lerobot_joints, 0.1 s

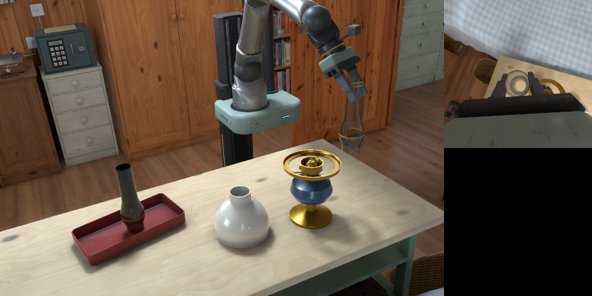R joints 14 28 11 75 16 45 144, 728 -13 1159, 55 23 -81, 38 -92 0, 43. Torso joints 515. Base. Camera 1594 -742 1567, -84 32 -45, 39 92 -8
{"j1.pos": 13.7, "j2.pos": 28.2, "j3.pos": 11.0, "j4.pos": 75.3, "j5.pos": 15.6, "j6.pos": 45.4, "j7.pos": 144.1, "grip.pos": 39, "t1.pos": 515.3, "forward.pos": 0.0, "left.pos": 0.0, "turn_left.pos": 0.0}

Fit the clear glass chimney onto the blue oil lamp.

{"j1.pos": 15.6, "j2.pos": 27.5, "j3.pos": 8.9, "j4.pos": 70.9, "j5.pos": 15.7, "j6.pos": 50.3, "j7.pos": 145.5, "grip.pos": 34, "t1.pos": 515.3, "forward.pos": 0.0, "left.pos": 0.2, "turn_left.pos": 0.0}
